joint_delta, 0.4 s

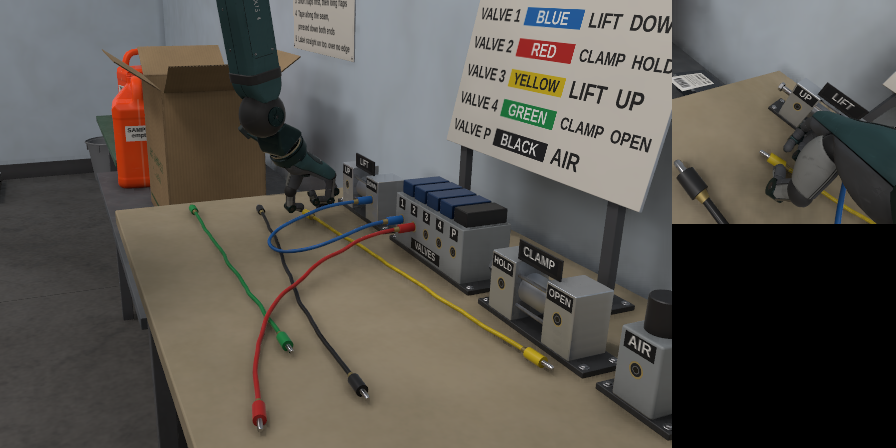R joints -24 91 79 -28 19, 564 252 13, -3 20 -98, 99 15 0, 13, tips 17 27 106, 18 67 108, 6 43 75. Torso joints 935. Base. Camera 187 -928 406, 32 89 -32, 94 -34 1

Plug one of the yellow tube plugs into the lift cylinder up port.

R497529466505500495t500505500i500495500m500500500 B500500500
